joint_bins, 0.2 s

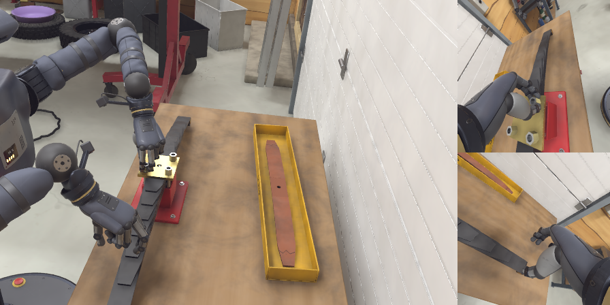R joints 96 70 -73 121 -105 85 -129, 492 -287 200, 0 0 -100, 100 0 0, 61, tips 15 9 125, 24 85 126, 6 85 126, -10 40 66, -22 39 60. L joints 120 46 -111 121 99 -44 14, 450 73 149, 1 0 -100, -51 86 0, 10, tips 14 -33 124, 24 -56 124, 5 -60 125, -10 -43 56, -22 -41 51. Torso joints 595. Base. Camera 731 -982 892, -4 85 -53, 99 10 8

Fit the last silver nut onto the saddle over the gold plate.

128 129 128 128 128 128 128 163 128 128 128 128 128 128 128 128 128 128 128 128 128 128 128 90 128 169 105 167 96 35 0 128 128 128 128 128 128 128 128 128 128 128 128 128 128 128 128 128 128 128
